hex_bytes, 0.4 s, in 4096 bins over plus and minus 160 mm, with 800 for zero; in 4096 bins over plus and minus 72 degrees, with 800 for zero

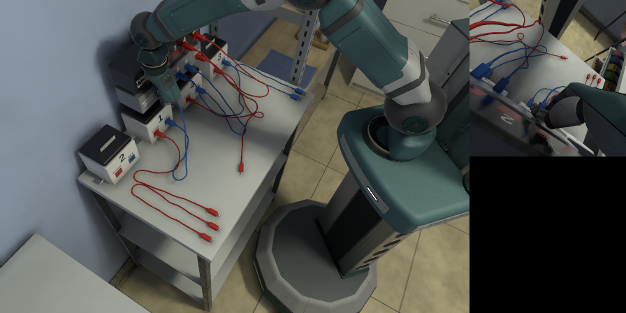R -180 676 656, -47 80 36, 64 60 -49, 0, tips 47 48 116, 20 47 121, 5 40 64. Base. Camera 841, 4 82 56, 100 -5 0

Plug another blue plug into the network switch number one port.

800800800800800800FFF88D8BC7938017AC7CB8008158CC7FF800801
